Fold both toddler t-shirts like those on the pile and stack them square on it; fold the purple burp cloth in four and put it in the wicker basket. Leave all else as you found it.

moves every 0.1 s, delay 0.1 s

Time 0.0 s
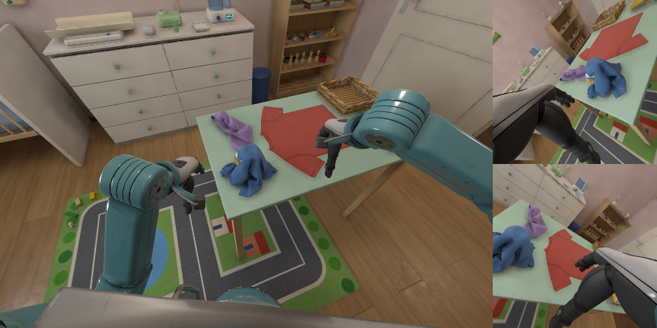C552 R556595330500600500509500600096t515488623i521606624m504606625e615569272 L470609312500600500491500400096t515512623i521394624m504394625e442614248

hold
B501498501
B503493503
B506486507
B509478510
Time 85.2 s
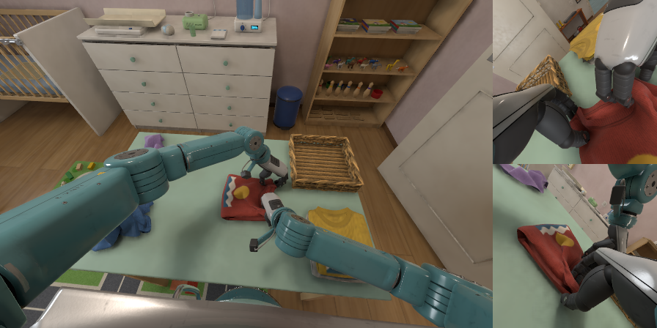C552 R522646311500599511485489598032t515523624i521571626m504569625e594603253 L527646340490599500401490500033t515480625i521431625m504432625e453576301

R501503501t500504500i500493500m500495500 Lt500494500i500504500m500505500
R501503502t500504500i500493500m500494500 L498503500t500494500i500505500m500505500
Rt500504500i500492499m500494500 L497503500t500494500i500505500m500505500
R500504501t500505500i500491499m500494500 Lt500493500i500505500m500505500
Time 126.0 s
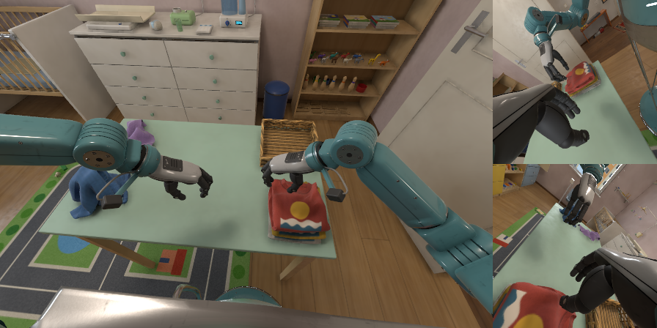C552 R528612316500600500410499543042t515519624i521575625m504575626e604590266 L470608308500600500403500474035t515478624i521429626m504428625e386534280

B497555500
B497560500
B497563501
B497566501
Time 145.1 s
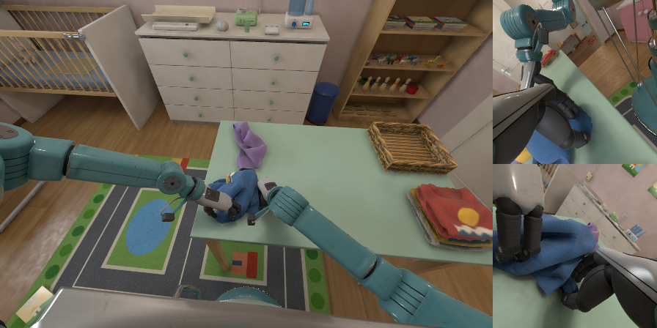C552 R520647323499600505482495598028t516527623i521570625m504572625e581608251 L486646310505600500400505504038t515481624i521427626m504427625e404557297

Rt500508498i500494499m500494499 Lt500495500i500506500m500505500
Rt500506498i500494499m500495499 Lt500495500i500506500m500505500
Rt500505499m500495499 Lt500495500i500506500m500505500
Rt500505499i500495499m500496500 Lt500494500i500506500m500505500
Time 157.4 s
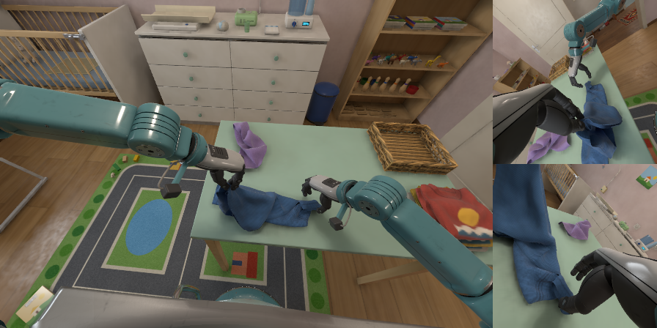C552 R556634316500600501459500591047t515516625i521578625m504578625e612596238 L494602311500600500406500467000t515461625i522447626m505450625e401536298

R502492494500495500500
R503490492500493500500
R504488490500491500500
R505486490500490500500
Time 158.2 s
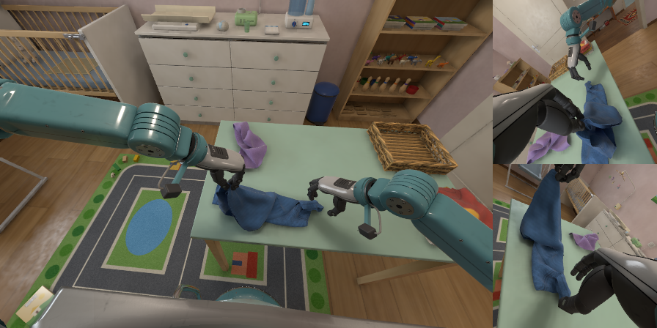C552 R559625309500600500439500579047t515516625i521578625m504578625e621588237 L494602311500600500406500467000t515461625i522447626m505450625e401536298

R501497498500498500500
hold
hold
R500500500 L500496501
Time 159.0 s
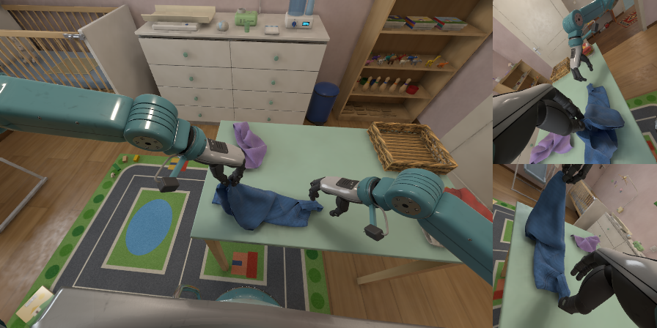C552 R559624308500600500437500578047t515516625i521578625m504578625e623586237 L495597312502600500405502468000t515461625i522447626m505450625e401534297

L503476506499501496500
L503475506499501496500
L503474505500501496500e497488496
L503475505500502496500
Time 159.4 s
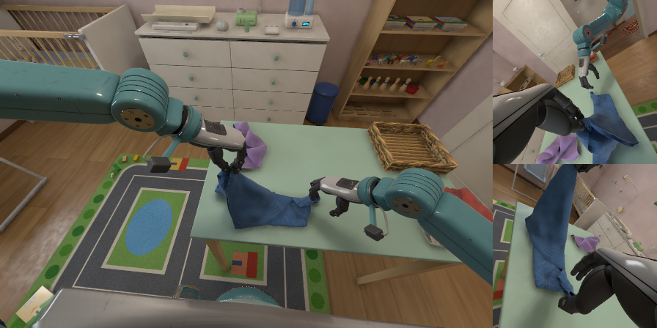C552 R559624308500600500437500578047t515516625i521578625m504578625e623586237 L496587314508600499405508469000t515461625i522447626m505450625e399530296

L504475506500502495500
L504475506500501495500
L503474506500501496500
L503474505499501496500
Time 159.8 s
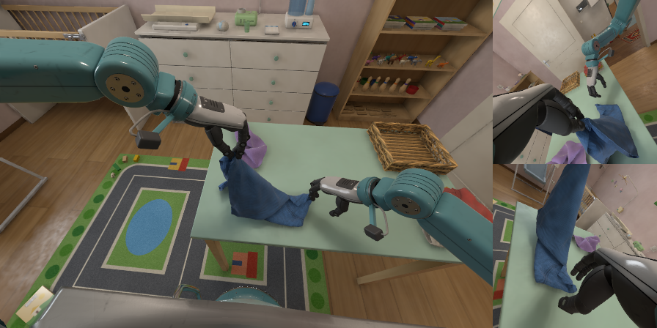C552 R559624308500600500437500578047t515516625i521578625m504578625e623586237 L498576317515599499405514471000t515461625i522447626m505450625e398527294

L503475505499501496500
L503475505500502496500
L503475506500502496500e500495500
L503478505500501496500e502494499
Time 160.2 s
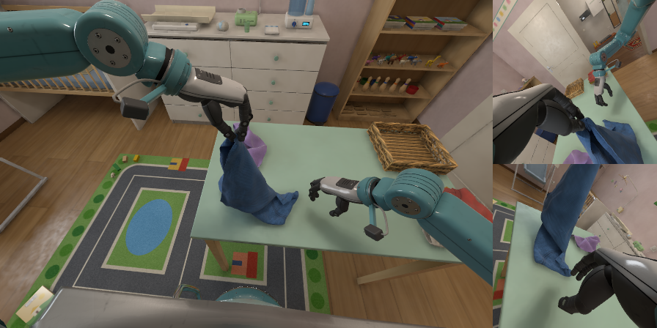C552 R559624308500600500437500578047t515516625i521578625m504578625e623586237 L500565319521598498406519473000t515461625i522447626m505450625e398526294

L503481504500501496500e502496500
L502486503e501497500
L502490502500500498500
L501495501
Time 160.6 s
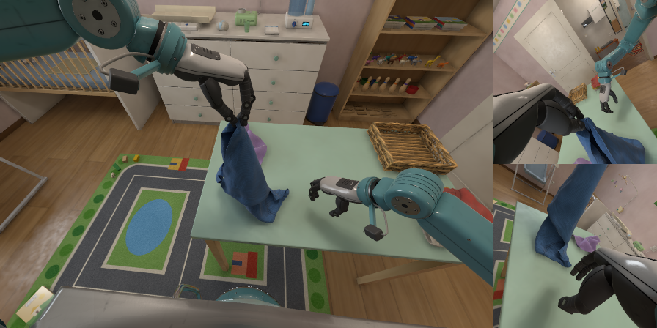C552 R559624308500600500437500578047t515516625i521578625m504578625e623586237 L501558320525597498406523475000t515461625i522447626m505450625e398524294

hold
hold
L500500500
hold
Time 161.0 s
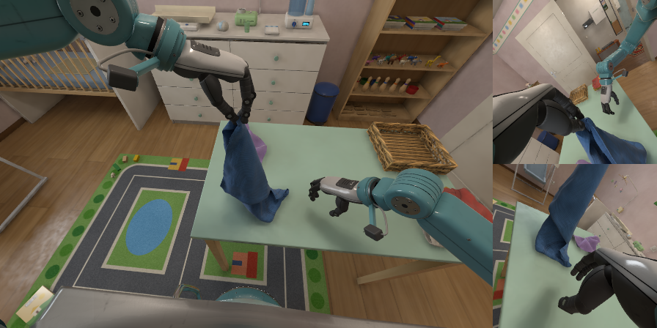C552 R559624309500600500437500578047t515516625i521578625m504578625e623586237 L501557321526597498406524474000t515461625i522447626m505450625e398523294

hold
hold
hold
hold
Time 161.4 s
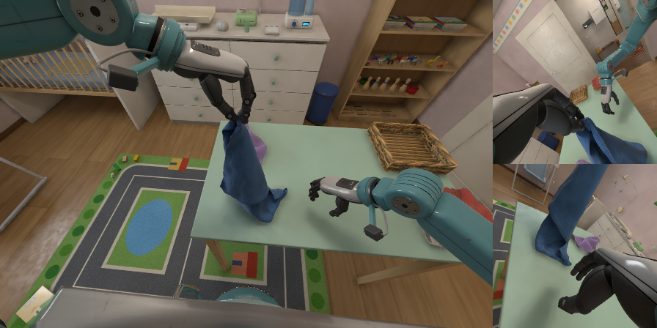C552 R559624309500600500437500578047t515516625i521578625m504578625e623586237 L501557321526597498406524474000t515461625i522447626m505450625e398523294

hold
hold
hold
hold
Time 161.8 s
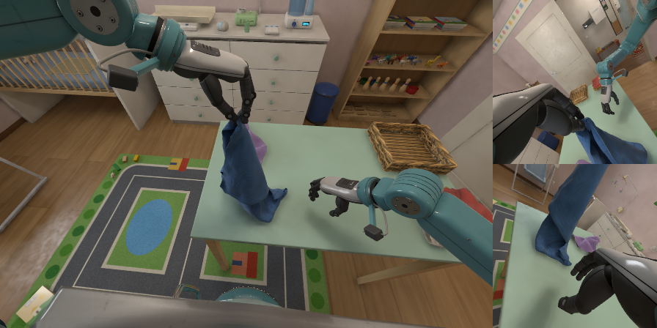C552 R559624309500600500437500578047t515516625i521578625m504578625e623586237 L501557321526597498406524474000t515461625i522447626m505450625e398523294

hold
hold
hold
hold
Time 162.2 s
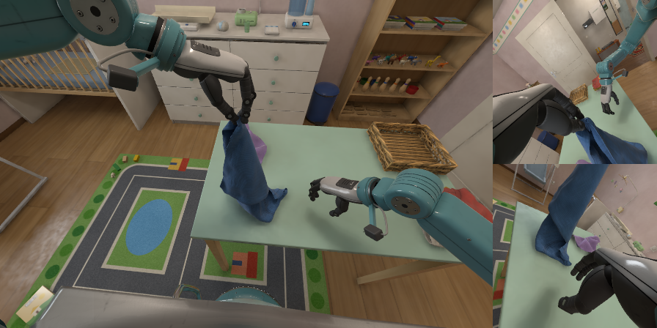C552 R559624309500600500437500578047t515516625i521578625m504578625e623586237 L501557321526597498406524474000t515461625i522447626m505450625e398523294

hold
hold
hold
hold
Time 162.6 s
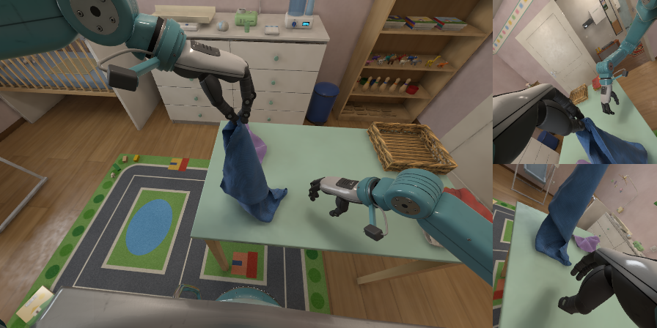C552 R559624309500600500437500578047t515516625i521578625m504578625e623586237 L501557321526597498406524474000t515461625i522447626m505450625e398523294

hold
hold
hold
hold
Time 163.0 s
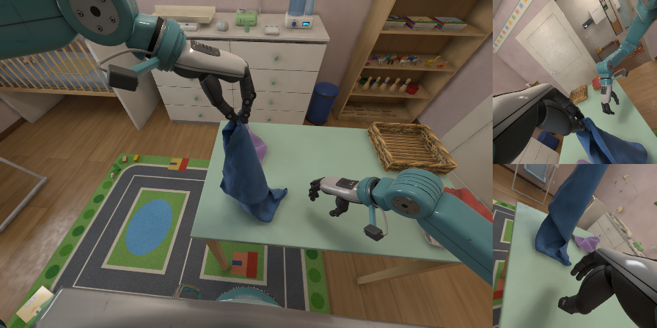C552 R559624309500600500437500578047t515516625i521578625m504578625e623586237 L501557321526597498406524474000t515461625i522447626m505450625e398523294

hold
hold
hold
hold
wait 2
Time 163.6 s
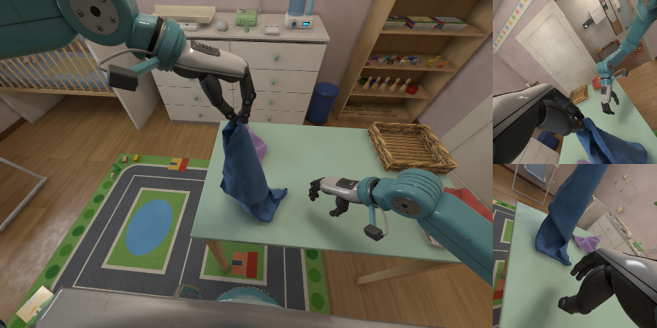C552 R559624309500600500437500578047t515516625i521578625m504578625e623586237 L501557321526597498406524474000t515461625i522447626m505450625e398523294

hold
hold
hold
hold
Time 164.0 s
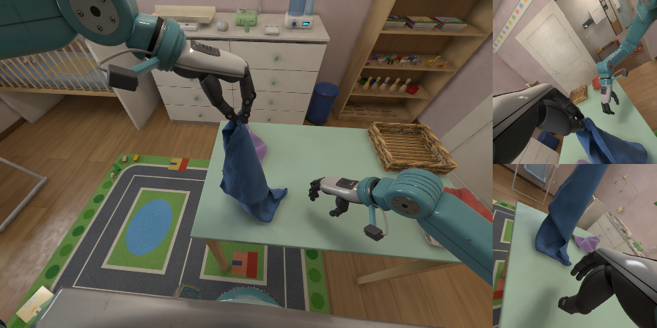C552 R559624309500600500437500578047t515516625i521578625m504578625e623586237 L501557321526597498406524474000t515461625i522447626m505450625e398523294

hold
hold
hold
hold
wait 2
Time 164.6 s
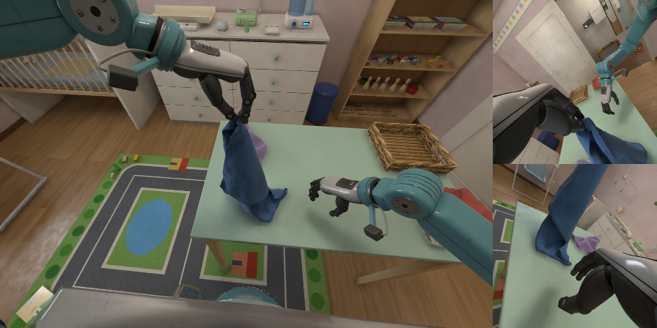C552 R559624309500600500437500578047t515516625i521578625m504578625e623586237 L501557321526597498406524474000t515461625i522447626m505450625e398523294

hold
hold
hold
L501501500499498500500
L501503501499496501500
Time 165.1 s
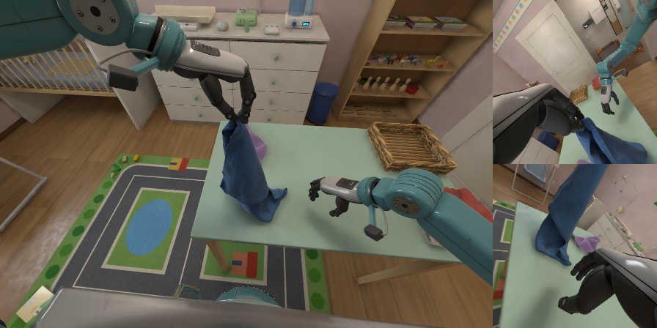C552 R559624309500600500437500578047t515516625i521578625m504578625e623586237 L501557321526597498406524474000t515461625i522447626m505450625e398523294

L502505501499493502500
L504507501499491502500
L505510502498489503500
L506512503498487503500
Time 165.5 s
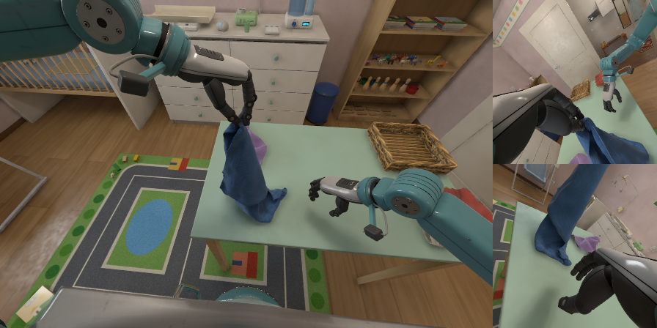C552 R559624309500600500437500578047t515516625i521578625m504578625e623586237 L502559321524597498409522465000t515461625i522447626m505450625e399521294

L506513503498486503500
L506513503497486503500
L506515504497486503500e513492506
L507515505498486503500e516492507
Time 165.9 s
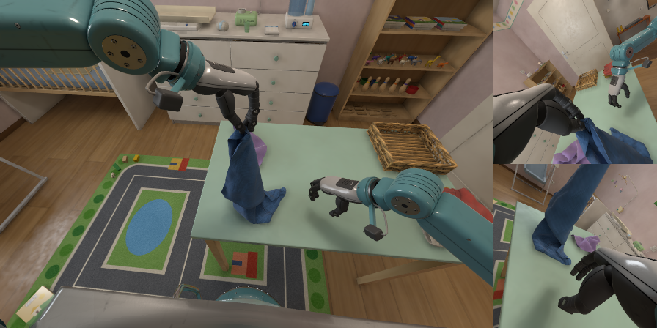C552 R559624309500600500437500578047t515516625i521578625m504578625e623586237 L504565322519598499417516447000t515461625i522447626m505450625e404518296

L507516505498486503500
L508517505498486503500
L508518505498487504500
L508519505499488505500
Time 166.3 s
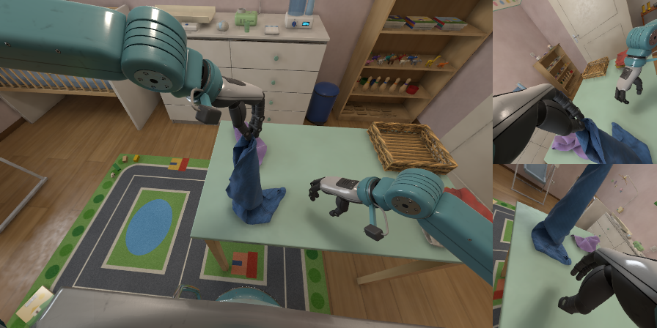C552 R559624308500600500437500578047t515516625i521578625m504578625e623586237 L508571325515599499429510430000t515461625i522447626m505450625e411516299

L509520506500489505500
L510522507500489505500
L510523508500489506500e528504511
L510523508500489506500e530504510
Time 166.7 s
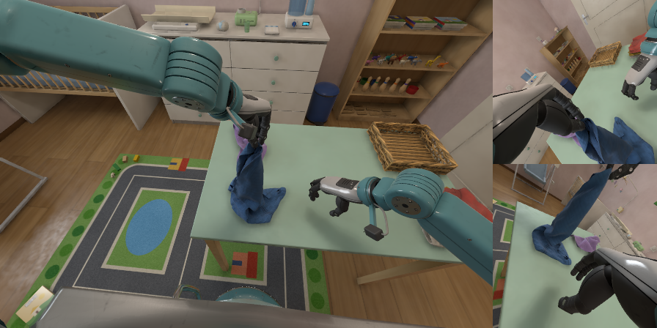C552 R559624308500600500437500578047t515516625i521578625m504578625e623586237 L511580327508600500441505419000t515461625i522447626m505450625e421518304

L511522508500491505500e528507509
L511520509500493503500e525508507
L512519510500496502500
L513517512
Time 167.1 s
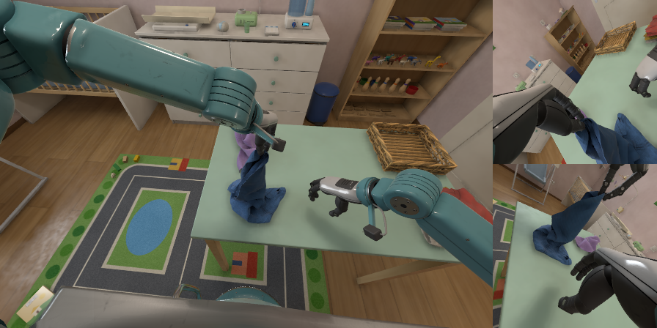C552 R559625309500600500437500578047t515516625i521578625m504578625e622586237 L515590331500600500453500412000t515461625i522447626m505450625e433521308

L514516512
L514516512
L515516512
L515515513
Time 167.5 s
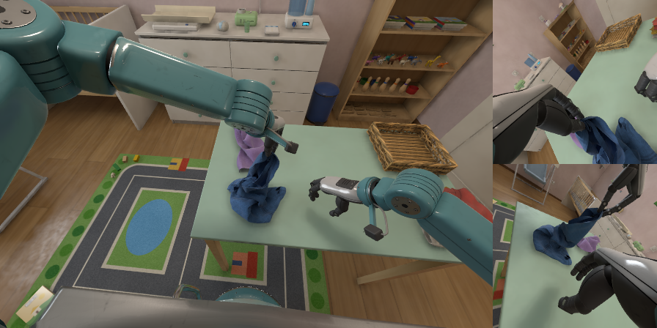C552 R559624309500600500437500578047t515516625i521578625m504578625e623586237 L521597336499600500454500411000t515461625i522447626m505450625e440526310

L515515513
L515516512
L514517512
L513517511500502500500e516511500
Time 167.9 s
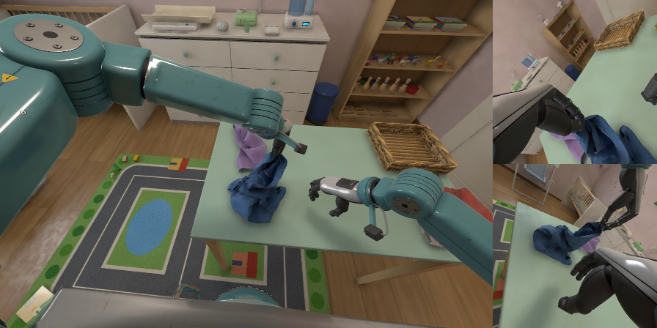C552 R559624309500600500437500578047t515516625i521578625m504578625e623586237 L528604342499600500454500411000t515461625i522447626m505450625e448532311

L513518510500503500500e515511499
L513518510500503499500e514514499
L513519510501504499500
L512519510501504500500
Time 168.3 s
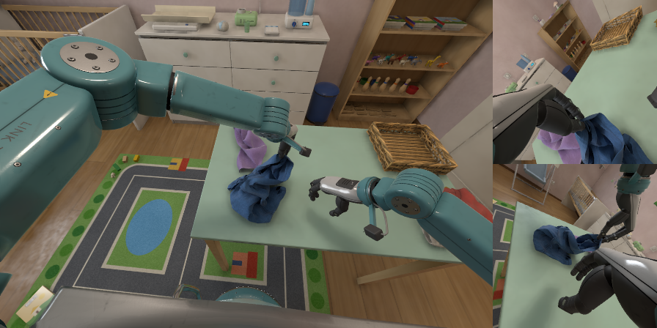C552 R559624309500600500437500578047t515516625i521578625m504578625e623586237 L534612346500600499451499413000t515461625i522447626m505450625e454537311

L511518508500504500500
L509515507500503500500
L506511505e505516498
L504508503500501499500e503515499
